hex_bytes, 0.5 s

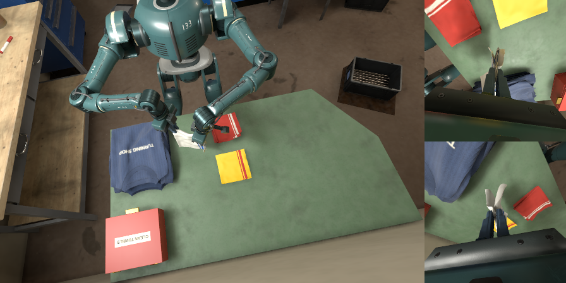R -229 829 409, 19 98 -7, 37 0 93, 8. L -114 844 370, -17 98 7, -36 1 -93, 4. Base. Camera 1843, -7 92 38, 100 8 0

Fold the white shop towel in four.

800800800800800800F2A800800800800800800F277F569E800
